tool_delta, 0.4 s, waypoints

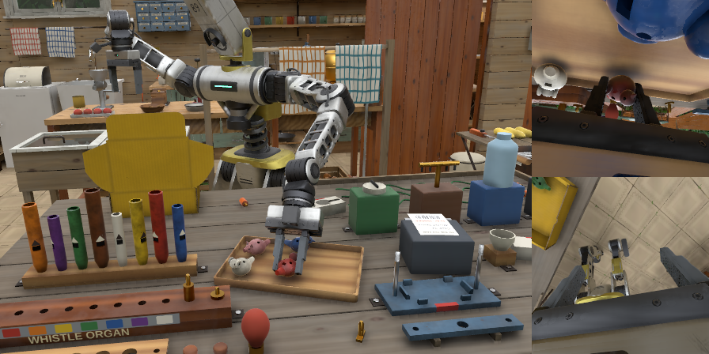R -452 154 1458, 0 100 0, -81 0 58, 110. L 33 440 791, -19 74 -64, 95 -4 -32, 35. Base. Camera 469, -1 30 95, 100 2 0

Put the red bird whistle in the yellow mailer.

R499501500 L460499442500500500495 B500500500
